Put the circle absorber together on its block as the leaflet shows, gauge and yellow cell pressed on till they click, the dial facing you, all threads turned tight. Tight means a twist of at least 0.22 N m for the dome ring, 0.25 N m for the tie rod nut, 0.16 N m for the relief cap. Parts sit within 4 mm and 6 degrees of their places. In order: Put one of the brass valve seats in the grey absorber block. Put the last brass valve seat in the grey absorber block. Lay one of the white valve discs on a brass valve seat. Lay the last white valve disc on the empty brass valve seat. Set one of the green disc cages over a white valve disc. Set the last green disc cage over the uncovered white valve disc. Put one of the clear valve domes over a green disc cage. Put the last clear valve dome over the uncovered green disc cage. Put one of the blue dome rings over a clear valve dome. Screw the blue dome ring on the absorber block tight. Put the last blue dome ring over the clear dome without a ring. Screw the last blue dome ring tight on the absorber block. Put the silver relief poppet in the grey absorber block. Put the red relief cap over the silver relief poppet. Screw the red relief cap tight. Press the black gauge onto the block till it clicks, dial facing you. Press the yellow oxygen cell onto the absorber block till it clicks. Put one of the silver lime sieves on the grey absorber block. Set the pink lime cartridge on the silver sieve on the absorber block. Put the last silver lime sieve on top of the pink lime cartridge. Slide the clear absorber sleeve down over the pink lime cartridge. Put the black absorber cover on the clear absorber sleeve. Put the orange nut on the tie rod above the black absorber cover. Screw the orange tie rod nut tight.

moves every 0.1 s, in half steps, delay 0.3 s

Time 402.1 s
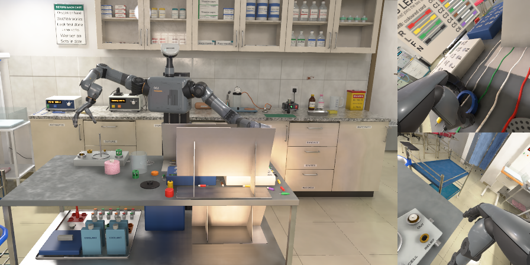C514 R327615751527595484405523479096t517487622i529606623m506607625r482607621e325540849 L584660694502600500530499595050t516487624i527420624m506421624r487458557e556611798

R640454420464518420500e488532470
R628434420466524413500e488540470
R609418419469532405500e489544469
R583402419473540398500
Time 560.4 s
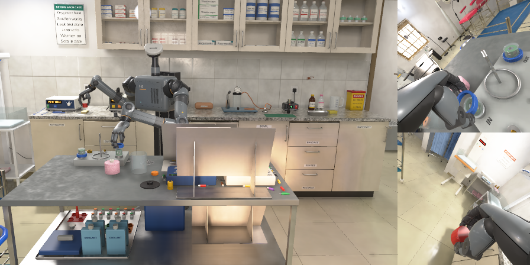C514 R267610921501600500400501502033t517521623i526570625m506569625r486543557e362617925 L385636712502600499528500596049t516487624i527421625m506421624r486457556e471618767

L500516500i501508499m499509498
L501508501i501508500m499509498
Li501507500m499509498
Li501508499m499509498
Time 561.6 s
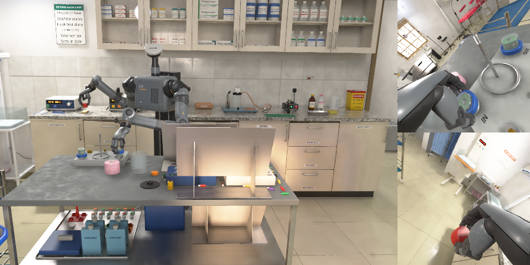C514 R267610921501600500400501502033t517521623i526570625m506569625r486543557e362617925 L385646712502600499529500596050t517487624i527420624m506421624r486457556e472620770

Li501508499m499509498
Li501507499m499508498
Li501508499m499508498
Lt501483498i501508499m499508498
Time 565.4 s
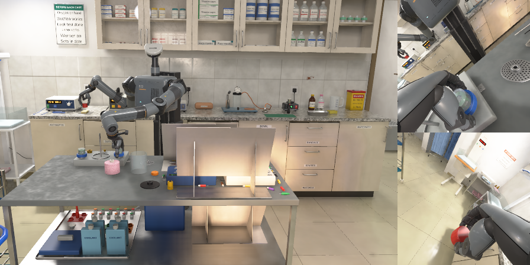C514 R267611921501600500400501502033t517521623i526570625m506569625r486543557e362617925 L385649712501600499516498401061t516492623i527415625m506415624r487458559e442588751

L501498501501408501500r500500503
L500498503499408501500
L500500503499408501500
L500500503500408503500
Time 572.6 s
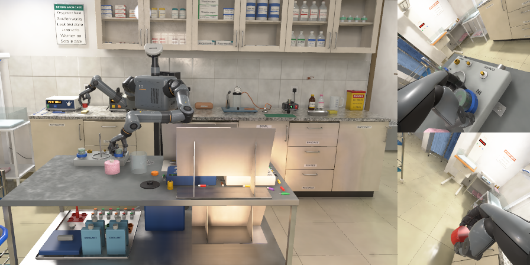C514 R267610921501600500400501503033t517521623i526570625m506569625r486543557e362617925 L385649711501600498590498456049t516486624i527419625m506420625r487459558e475596751

L503500500501598499500
L501500499499598499500
L501500499499588499500
L503498500499554499500
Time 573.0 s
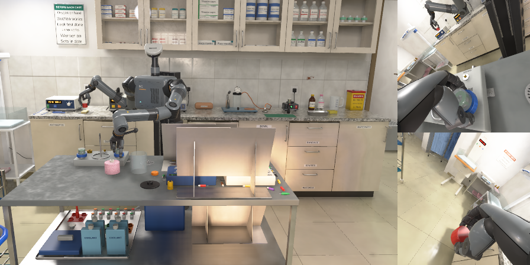C514 R267610921501600500400501503033t517521623i526570625m506569625r486543557e362617925 L385649712501600499537499407049t516486624i527419625m506420625r487458557e450589749

L504498499499518499500
hold
hold
L503500497500496500500t502488499i500506500m500507499
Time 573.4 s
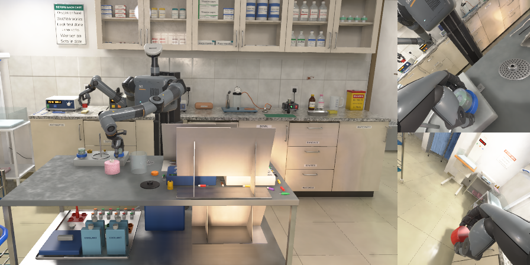C514 R267611921501600500400501502033t517521623i526570625m506569625r486543557e362617925 L385649712501600499495499400049t516486624i527420625m506421625r487458557e434583753

L503500497500494500500t501496500i500502500m500502500
L503498497500492500500t500501500i500499500m500499500
L503500497500490500500t500501500i500499500
L503500497500492500500t501502500i500498500m500499500
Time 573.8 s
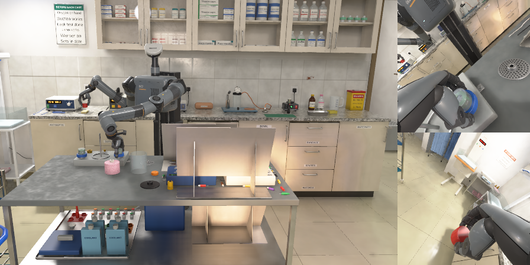C514 R267611921501600500400501502033t517521623i526570625m506569625r486543557e362617925 L385649712501600499496499400050t515487624i527419625m506420625r487458557e433583754

L501500499500486500500t501502500i500498500m500499500
L500502500499456501500t501505500i500495500m500495500r500501501
L501502501499424501500i500496500m500495499r500501505e614536473
L506500500500408500500t501503500i500498500m500497499r500501505
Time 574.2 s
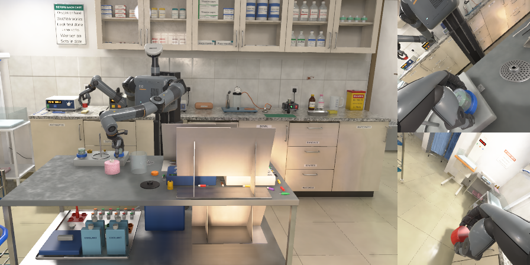C514 R267610921501600500400501502033t517521623i526570625m506569625r486543557e362617925 L385649711502600499504499400055t516489624i527417625m506417625r487458557e436584753

L504498501501406501500r500501506
L501500501500404503500r500501505
L499500501500404503500
L499498501500406503500r500500502
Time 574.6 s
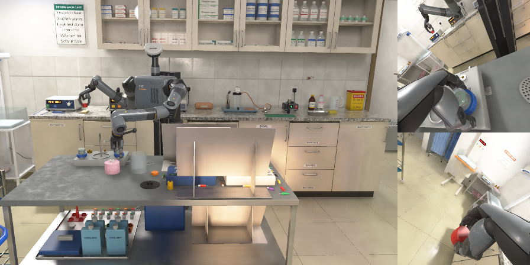C514 R268610921501600500400500502033t517521623i526570625m506569625r486543557e362616925 L386649711503600498562497421063t517493624i527413625m506413624r487459562e461592749

L500498503500406503500r500500501e585514521
L500500503500406503500r500500501
L500500503500404503500
L497498503499406501500
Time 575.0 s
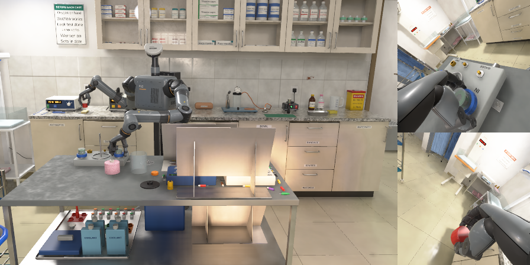C514 R267610921501600500400501502033t517521623i526570625m506569625r486543557e362616925 L386649711503600499598497482063t517493624i527413625m506413624r487460566e481598753

L496498504499406501500t500497500i500502500m500503500e507550533
L497500503497406503500t500495500i500504500m500505500
L499500501497406503500i500504500
L497498500499406501500t500496500i500504500m500505500
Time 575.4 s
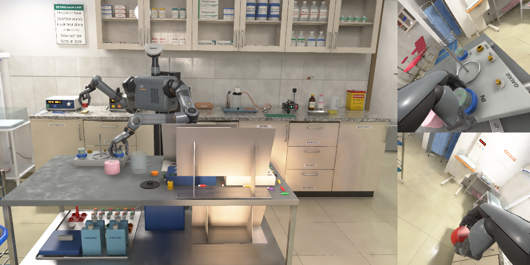C514 R267610921501600500400501502033t517521623i526570625m506569625r486543557e362617925 L385650712503600500586498551062t517492624i527414625m506414624r487460567e488604759

L496498501497412500500t500496500i500500499m500505500
L499498501499448499500t500496500i500499500m500505500
Lt501497500i500501500m500501500
L500500500500502500500t501491499i500505500m500504499r500500498
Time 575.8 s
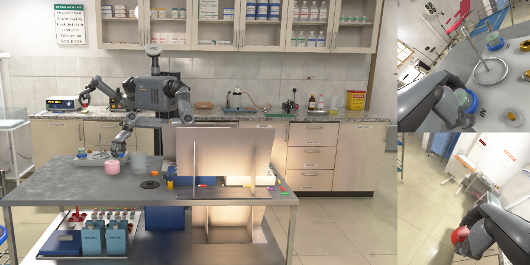C514 R268610921501600500400500502033t517521623i526570625m506569625r486543557e362617925 L385649712501600499541500591053t517488624i527418625m506419624r487460567e481613764

L500500500499514501500t501485498i499509499m500506498r500500497
L500500500500548500500t501485498m500507498
L500500500500582500500t501484498i499509500m500509499r500500497e555460480
L500500500500598500500m500509499r500500497
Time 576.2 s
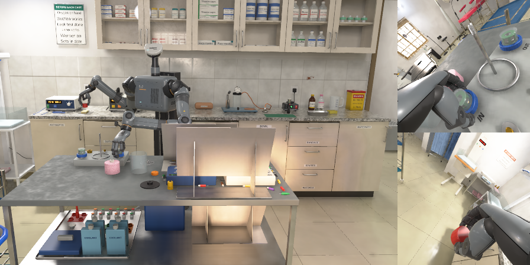C514 R268610921501600500400501502033t517521623i526570625m506569625r486543557e362617925 L385649712501600499532501595050t517486623i527419624m506420624r487460565e477615765

L501500499501604501500r500500497
L503500500501600501500r500500497
L503500500503598500500
L501502499501598499500i499509499m500509498r500499497
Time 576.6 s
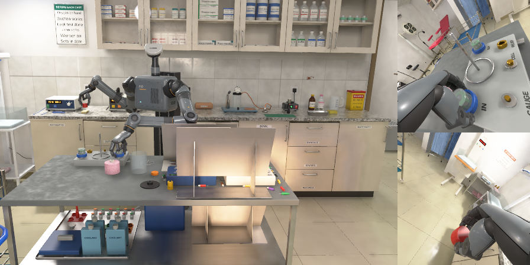C514 R268610921501600500400501502033t517521623i526570625m506569625r486543557e362617925 L385650712502600498579499561049t516486623i527419625m506420625r487460562e486608761

L501502499503598500500
L503500500503600500500
L500500500503600500500r500499499
L500500500501602499500
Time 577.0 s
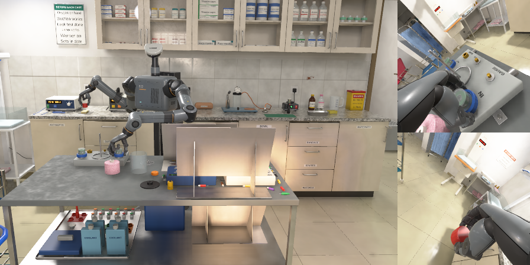C514 R267610921501600500400501502033t517521623i526570625m506569625r486543557e362617925 L385649711502600498598498481049t517485624i527419625m506420625r487459558e482595752

L501500501500602500500
L501500501501602499500
L501500499500600497500
L503498500499568499500
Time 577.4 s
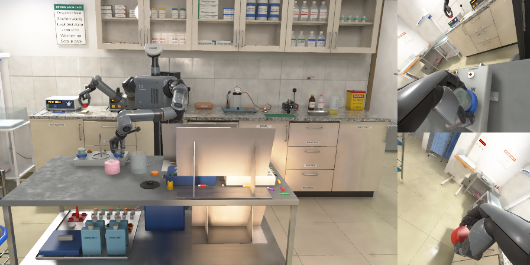C514 R267610921500600500400500502033t517521623i526570625m506569625r486543557e362617925 L385649711500600499557499418049t516485624i527419625m506420625r487458557e459591749

L503498500499526499500
hold
hold
L503498500500496500500t502486498i499507499m500508498r500499499
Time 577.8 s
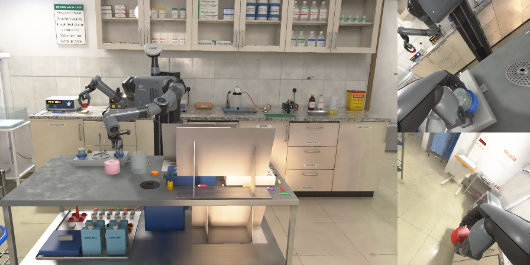C514 R267611921501600500400501502033t517521623i526570625m506569625r486543557e362617925 L385649712501600499511499401049t516486624i527419625m506420625r487458557e440585751

L501500499500494500500t501494500i500503500m500503500
L501500499500492500500t501500500i500499500m500499500r500501500
L503498500500492500500t501501500i500499500m500499500r500501501
L503500500500492500500t501502500i500498500m500498500
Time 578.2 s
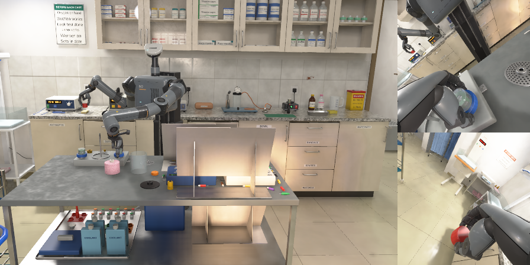C514 R267610921501600500400501502033t517521623i526570625m506569625r486543557e362617925 L385649712501600499512499401050t515486623i527419625m506420625r486457556e440585751

L501500499500486500500t500502500i500498500m500498500
L501500499500456500500t500505500i500496500m500496500
L500500500500424500500i500496500m500495500r500501504e603526489
L504502501500408500500t501504500m500497500r500502506
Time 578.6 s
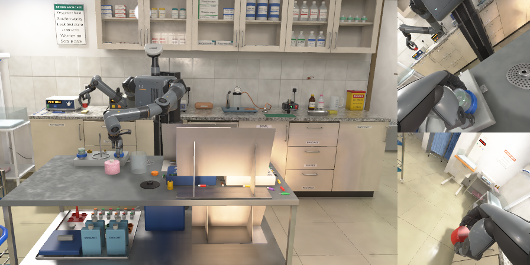C514 R267610921501600500400501502033t517521623i526570625m506569625r486543557e362617925 L385649711501600499520499402055t516488624i527417625m506417625r487458557e444586750

L504500501499406501500i500499500r500502506
L501500501500406503500t501501500r500500505
L497498503500406503500r500500504
L497500503500406503500
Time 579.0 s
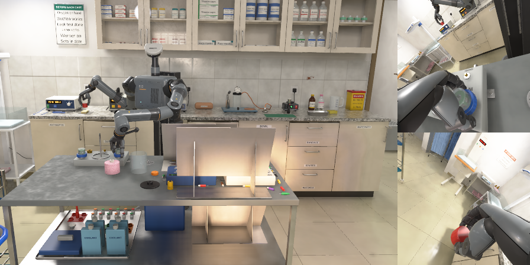C514 R268610921501600500400501502033t517521623i526570625m506569625r486543557e362617925 L386650711503600498575497434063t516493624i527413625m506413625r487460563e467593749

L500500503500406503500
L500500503499408501500
L499500504499408501500
L497500503499406501500
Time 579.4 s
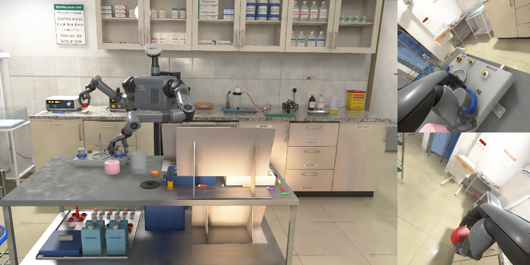C514 R267610921501600500400501502033t517521623i526570625m506569625r486543557e362617925 L386650711503600499600497499063t517493624i527413625m506413625r487460567e485596754

L496498501499406501500t500497500i500502500m500503500
L496498501499406501500t500495500i500504500m500505500
L499500501499406501500t500495500m500505500
L499500501497406500500t500495500i500504500m500505500
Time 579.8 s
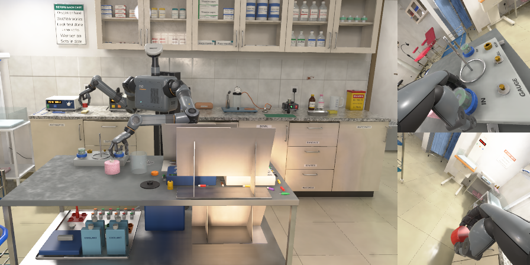C514 R267610921501600500400501502033t517521623i526570625m506569625r486543557e362617925 L385650712502600500577499564062t517493624i527414625m506414625r487460567e487604759

L499500501499412499500t500496500i500505500m500505500
L496500501499448499500t500501500m500506500
Lt500498500i500501500m500502499
L501500501499502499500t501491500i500503500m500503499r500499498
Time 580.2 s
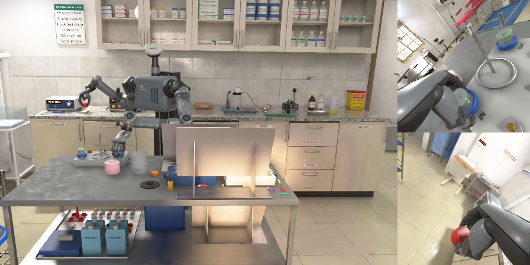C514 R268610921500600500400500502033t517521623i526570625m506569625r486543557e362617925 L385650712501600500526500597053t517488624i527418625m506419625r487460567e479612763

L501500501499514499500t502484498i500505499m500505498r500500497
L500500500500546500500t501484498i500507499m500507498
L500500500500578500500t501484498i499509499m500509498r500500497e564468485
L500500500500594500500r500500497
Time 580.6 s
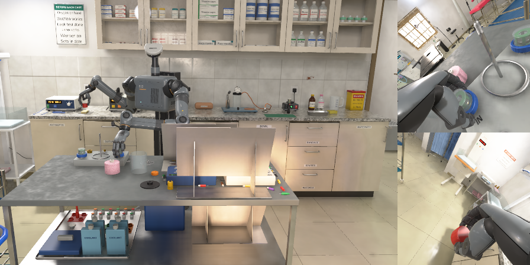C514 R267610921501600500400501502033t517521623i526570625m506569625r486543557e362617925 L385650712501600499514501599051t517487624i527419625m506421625r487460566e474615764

L501500499501598501500r500500497
L503500500501596501500t501484498r500500497
L501500501501596501500
L501500499501596501500r500499497
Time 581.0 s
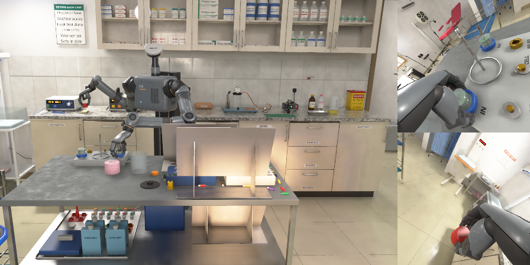C514 R268610921501600500400501502033t517521623i526570625m506569625r486543557e362617925 L385650712502600499573499568049t517486624i527419625m506421624r487460561e487606760

L501500499503596500500
L501500499501596499500
L501500499501598501500r500499499
L503500500501598501500
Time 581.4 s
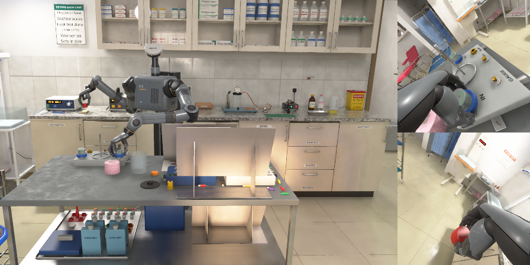C514 R267610921501600500400501502033t517521623i526570625m506569625r486543557e362617925 L385650712502600499600498502049t517485624i527419625m506421625r487459558e486595753

L501500501501596499500
L500500500501598499500
L501500499501598499500
L501500499501598499500
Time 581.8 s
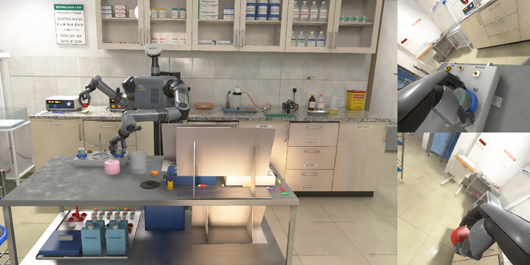C514 R267610921501600500400501502033t517521623i526570625m506569625r486543557e362617925 L385650711501600498575498434049t517485624i527419625m506420625r487458557e468591749

L503498500499588499500
L503498500499554499500
L503498500
hold
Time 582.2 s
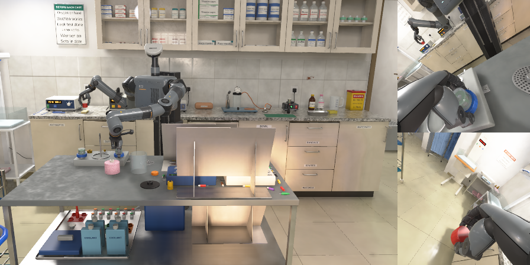C514 R267611921501600500400501503033t517521623i526570625m506569625r486543557e362617925 L385649711500600499513499401049t516485624i527419625m506420625r487458557e441585751

L504498499500500500500
hold
hold
L503498500500496500500t502488499i500506500m500507499r500499499
